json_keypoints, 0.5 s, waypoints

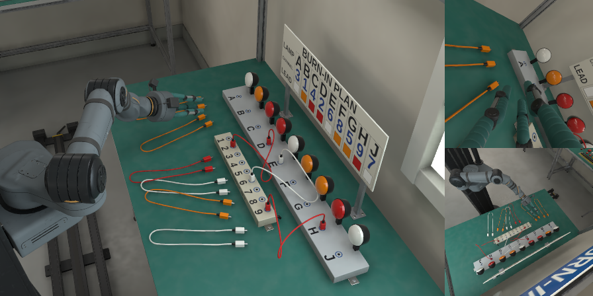R 711 157 896, 89 -5 -45, 45 12 88, 30. Base. Camera -146 -888 1945, 50 54 -68, 72 -69 -2
{"arm": {"points": [603.6, 162.3, 950.1, 699.2, 153.9, 873.9, 721.8, 159.7, 918.1]}, "base": [0.0, 0.0, 0.000]}

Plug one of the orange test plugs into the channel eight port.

{"arm": {"points": [610.1, 157.3, 882.9, 707.7, 141.4, 810.5, 728.1, 138.2, 855.9]}}
